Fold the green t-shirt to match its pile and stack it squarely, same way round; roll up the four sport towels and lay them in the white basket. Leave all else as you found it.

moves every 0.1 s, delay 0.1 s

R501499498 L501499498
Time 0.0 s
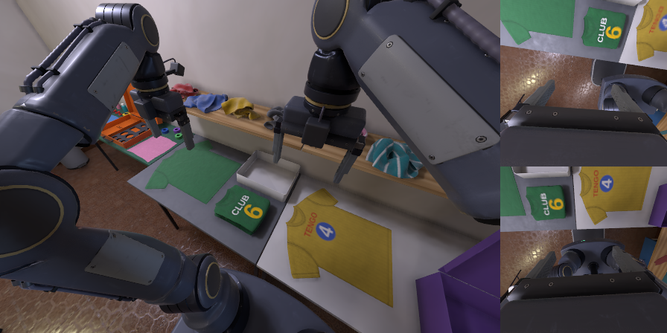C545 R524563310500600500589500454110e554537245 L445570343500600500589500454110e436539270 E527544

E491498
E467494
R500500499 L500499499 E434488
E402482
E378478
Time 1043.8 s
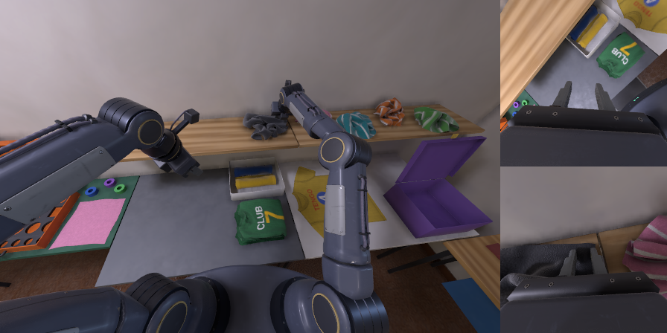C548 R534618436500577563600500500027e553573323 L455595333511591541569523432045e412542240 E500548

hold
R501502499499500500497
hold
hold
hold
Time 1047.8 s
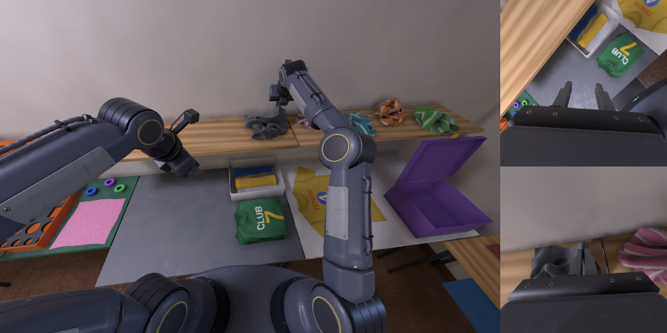C548 R528594429498576565600500503004e550564317 L455595333511591541569523432045e412542239 E500548

R489470479
R489470478501498501500
R489472478502498500500
R489471477503498500500
R489471477503498501500
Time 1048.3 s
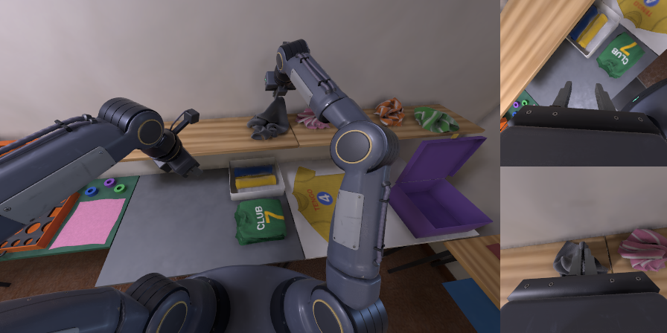C548 R522579418496574567600500506004e551554307 L455595333511591541569522432045e412542239 E500548

R489472476503498501500
R489472474503498500500
R489474473503498500500
R490475473503497501500
R492478472503497501500
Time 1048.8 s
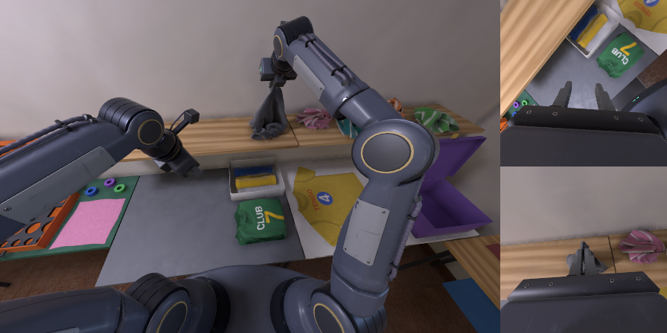C548 R516564405492570571599501510004e553546295 L455595333511591541569522432045e412542240 E500548

R493480470503498500500
R494484469503498500500
R495486469503497501500
R496488467503496501500
R497489464502496500500
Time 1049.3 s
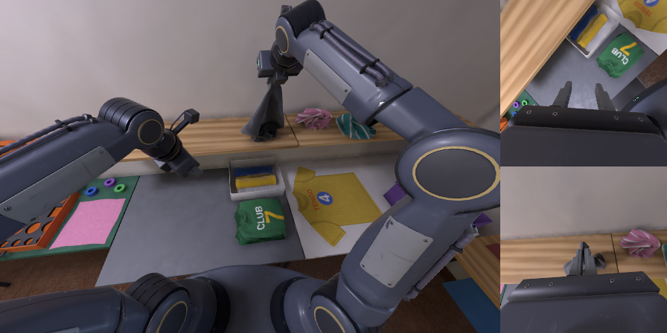C548 R512556389488565575599501515004e559540281 L455595333511591541569522432045e412542240 E500548

R498490462502496500500
R499492463502496501500
R501495464502496501500
R503497463503496500500
R505499463502496500500
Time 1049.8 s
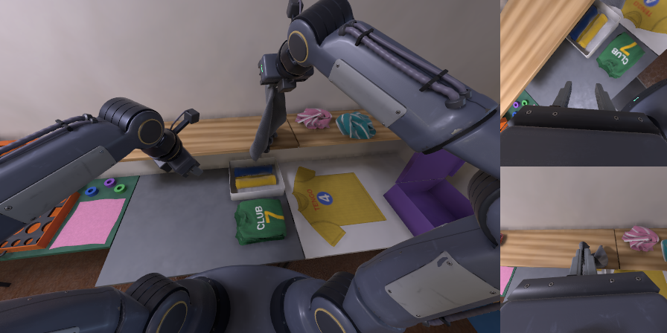C548 R512552369482561577597500522004e568538264 L455595333511591541569522432045e412542240 E500548

R507500464502496501500
R508503465502496501500
R509504466502496501500
R509504472
R507504480501498500500
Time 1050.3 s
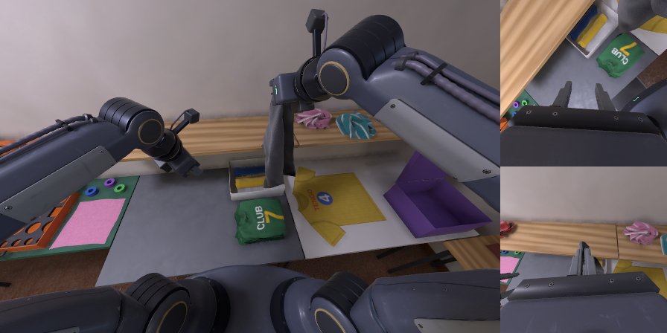C548 R516554352476558578596501528004e578540247 L455595333511591541569522432045e412542240 E500548

R503502490
R501500497
hold
hold
hold
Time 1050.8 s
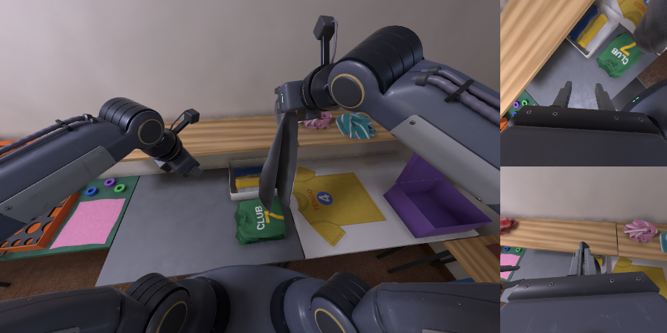C548 R517555349476557578596500530004e579541244 L455595333511591541569523432045e412542240 E500548

hold
hold
hold
hold
hold
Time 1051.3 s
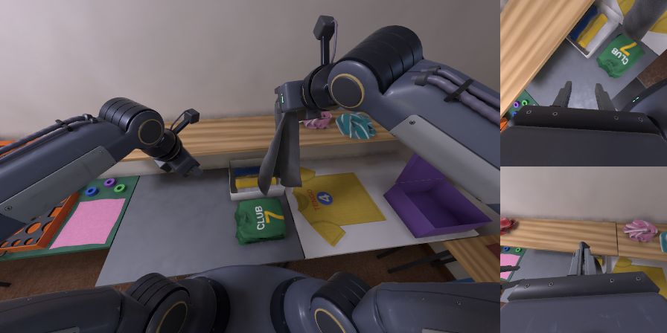C548 R517555349476557578596500530004e579541244 L455595333511591541569523432045e412542240 E500548

hold
hold
hold
hold
hold
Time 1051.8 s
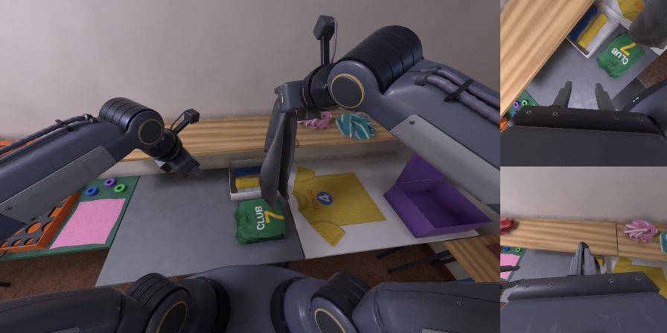C548 R517555349476557578596500530004e579541244 L455595333511591541569523432045e412542240 E500548

hold
hold
hold
hold
hold
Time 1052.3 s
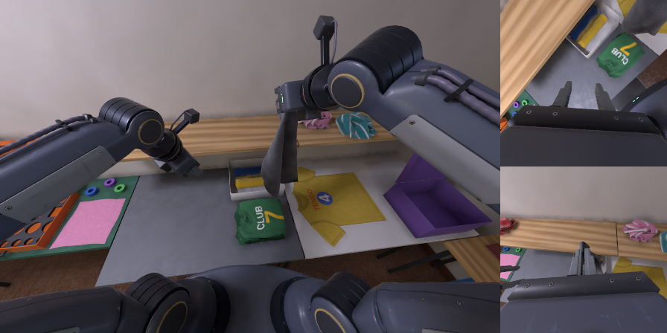C548 R517555349476557578596500530004e579541244 L455595333511591541569523432045e412542240 E500548

hold
hold
hold
hold
hold
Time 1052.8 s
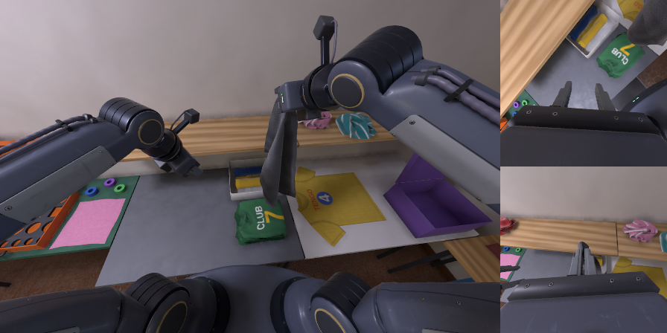C548 R517555349476557578596500530004e579541244 L455595333511591541569523432045e412542240 E500548

hold
hold
hold
hold
hold
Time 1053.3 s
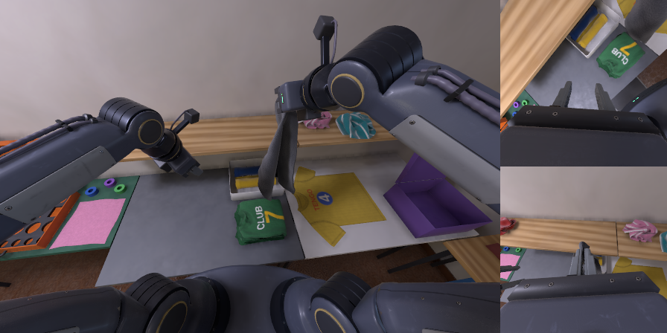C548 R517555349476557578596500530004e579541244 L455595333511591541569523432045e412542240 E500548

hold
hold
hold
hold
hold
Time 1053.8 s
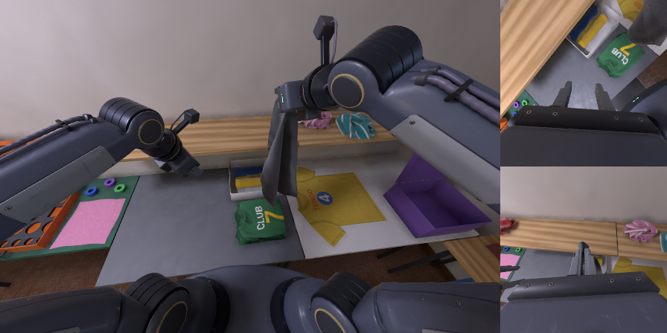C548 R517555349476557578596500530004e579541244 L455595333511591541569523432045e412542240 E500548

hold
B499502500
B497510502
B493520504
B489531506
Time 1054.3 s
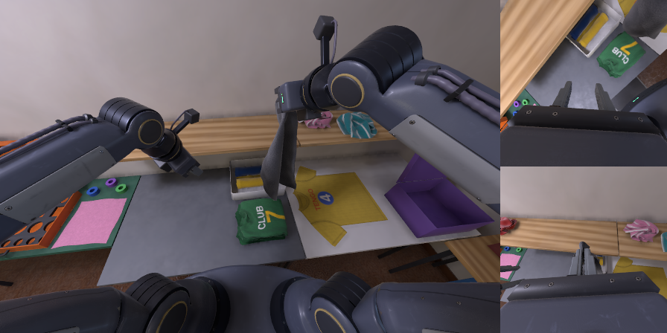C548 R517555349475557578595501530004e578541244 L454595333510591541569523432045e411542240 E500548

B486540507
B483549508
B481554510
B479559511
B478562511
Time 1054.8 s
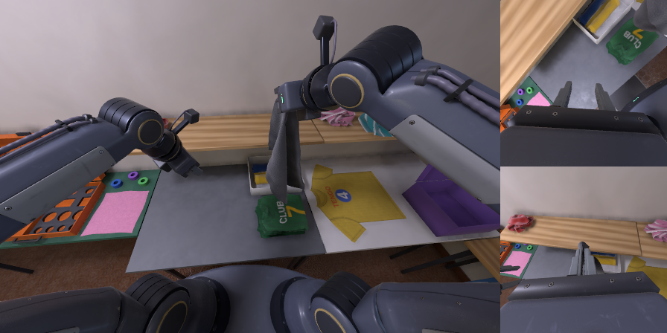C548 R517555349475557578596500530004e582541245 L455595333511591541569523432045e415542241 E500548

B478562511
B478562511
B479559511
B481553510
B483546508
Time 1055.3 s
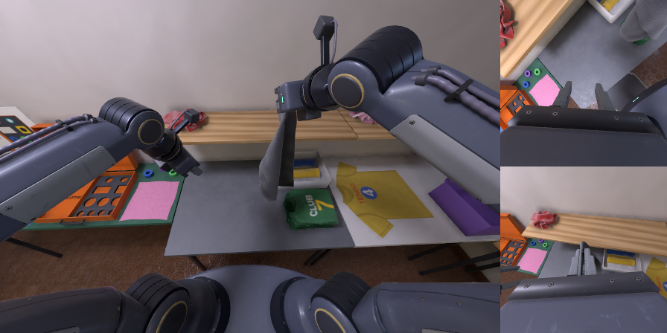C548 R517555349476557578596500529004e580541245 L455595333511591541569522432045e413542240 E500548

B486539507
B490530506
B493520504
B497510501
hold
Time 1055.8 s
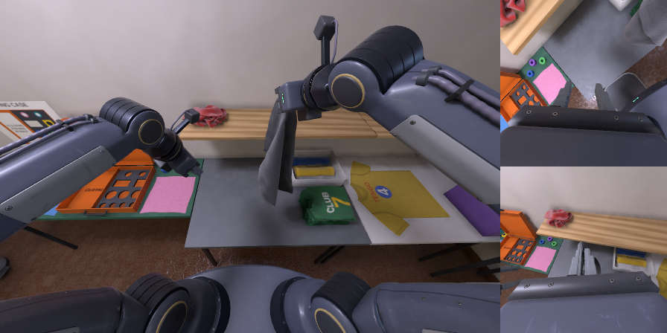C548 R517555349476557578596500529004e581541245 L455595333511591541569522432045e414542241 E500548

hold
hold
hold
hold
hold
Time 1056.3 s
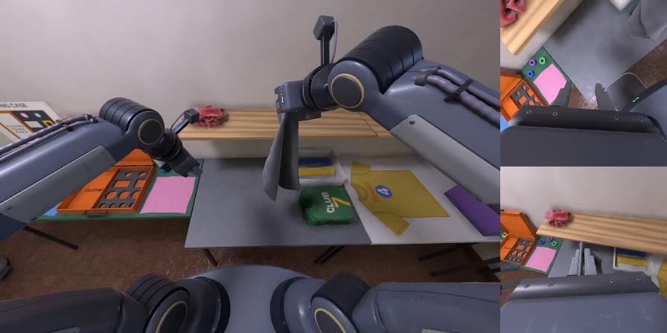C548 R517555349476557578596500529004e579541245 L455595333511591541569523432045e412542240 E500548

hold
hold
hold
hold
hold
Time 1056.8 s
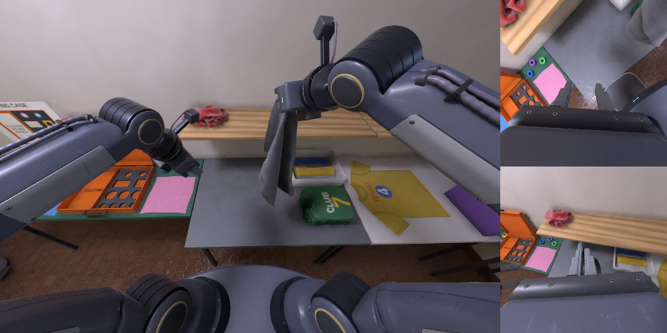C548 R517555349476557578596500530004e579541244 L455595333511591541569523432045e412542240 E500548

hold
hold
hold
R500501499 L500502499
R500508499e500508500 L500508499e500508500
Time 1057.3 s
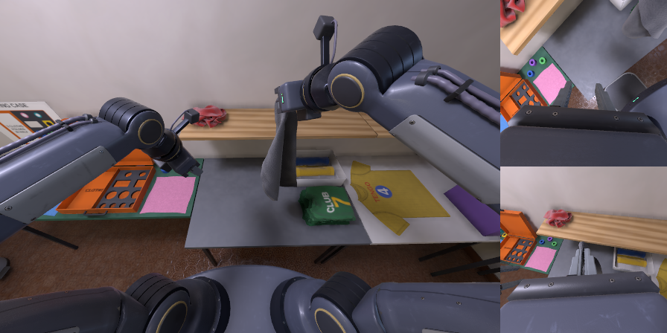C548 R517555349476557578596500530004e579541244 L455595333511591541569523432045e412542240 E500548

R500516499e500517500 L500516499e500517500
R500522499e500522500 L500522499e500522500
R500526499e500522499 L500526499e500522500
R500524499e500522499 L500524499e500521500
R500520499e500521500 L500521499e500521500
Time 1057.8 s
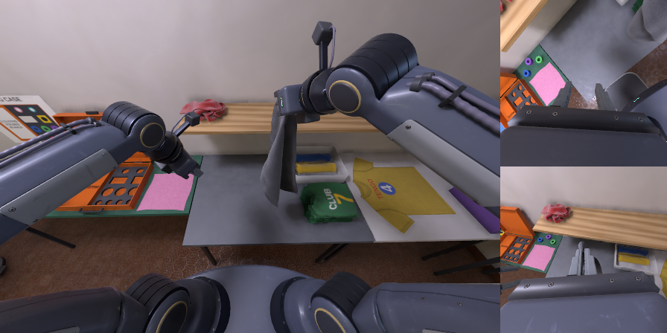C548 R517557349476557578596500529004e579541244 L455597333511591541569523432045e412542240 E500548

R500518499e500520501 L500518499e500520500
R500515499e500520501 L500514499e500520500
Re499513501 Le500513500
hold
hold
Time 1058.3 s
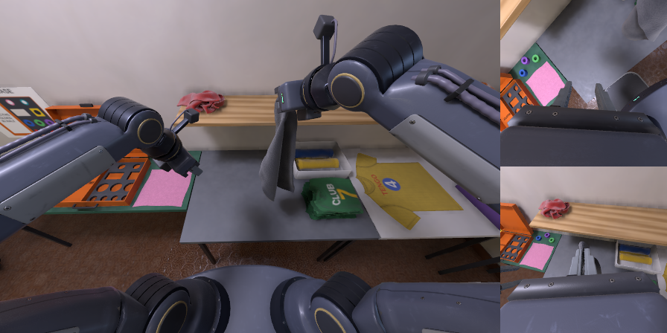C548 R517554349476557578596500529004e579541244 L455595333511591541569523432045e412542240 E500548

L500501499
hold
hold
hold
hold
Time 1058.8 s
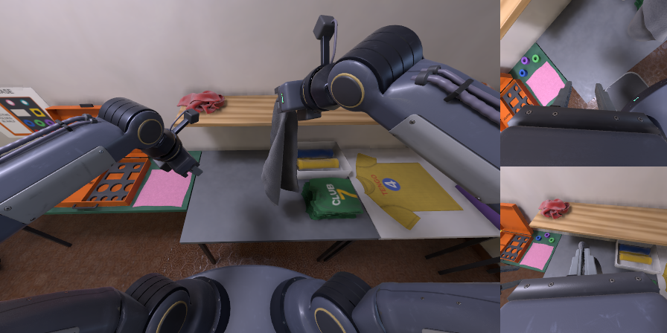C548 R517555349476557578596500529004e579541244 L455595333511591541569523432045e412542240 E500548

hold
hold
hold
hold
hold
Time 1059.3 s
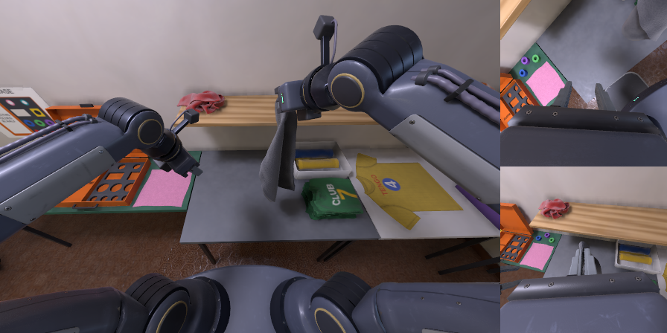C548 R517555349476557578596500529004e579541244 L455595333511591541569523432045e412542240 E500548

hold
hold
hold
hold
hold
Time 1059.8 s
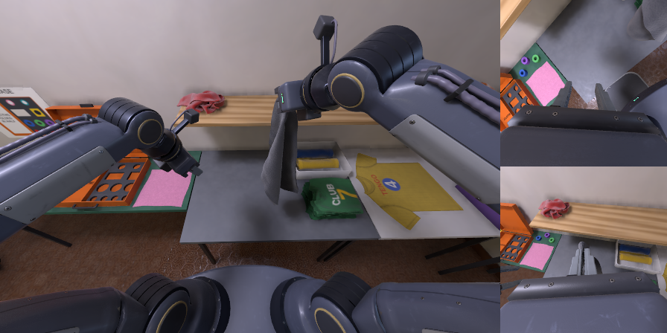C548 R517555349476557578596500529004e579541244 L455595333511591541569523432045e412542240 E500548

hold
hold
hold
hold
hold
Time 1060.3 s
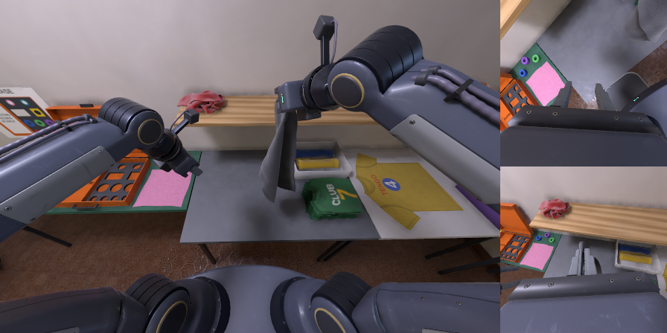C548 R517555349476557578596500529004e579541244 L455595333511591541569523432045e412542240 E500548

hold
hold
hold
hold
hold
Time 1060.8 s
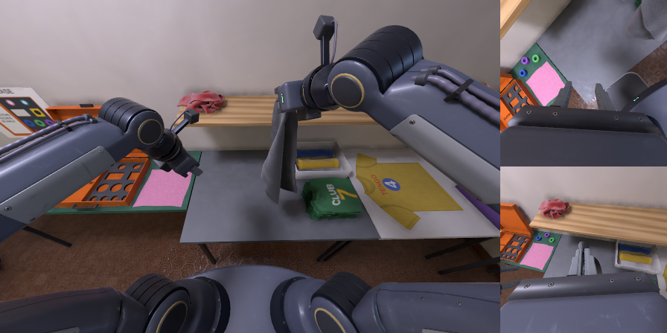C548 R517555349476557578596500529004e579541244 L455595333511591541569523432045e412542240 E500548

hold
hold
hold
hold
hold
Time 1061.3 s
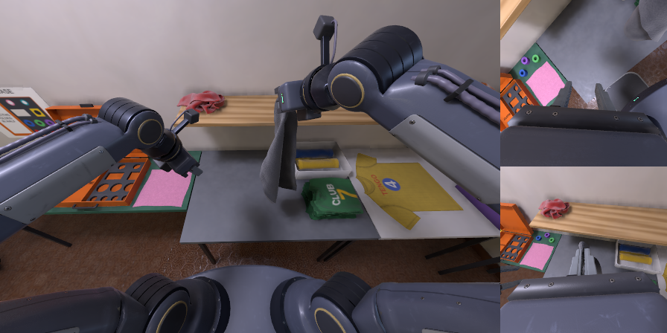C548 R517555349476557578596500529004e579541244 L455595333511591541569523432045e412542240 E500548

hold
hold
hold
hold
hold
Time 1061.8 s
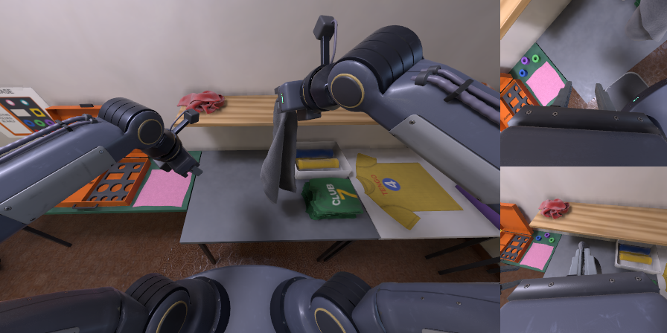C548 R517555349476557578596500529004e579541244 L455595333511591541569523432045e412542240 E500548

hold
hold
L503502498500499494500
L506505496499499488500
L509508494498499481500
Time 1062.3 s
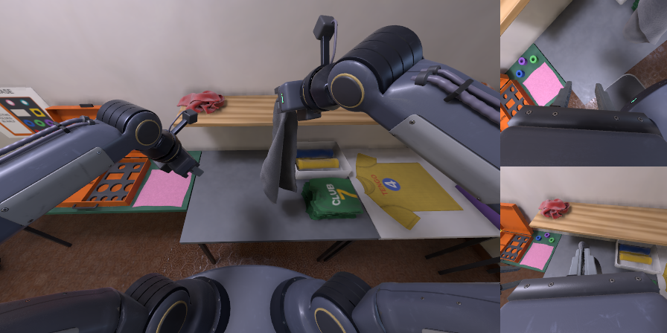C548 R517555349476557578596500530004e579541244 L456597333518590540572516432045e412542238 E500548

L512510493498498476503
L512510493498498473500
L512509493499498472504
L512508494499498473500
L512508495499498474500
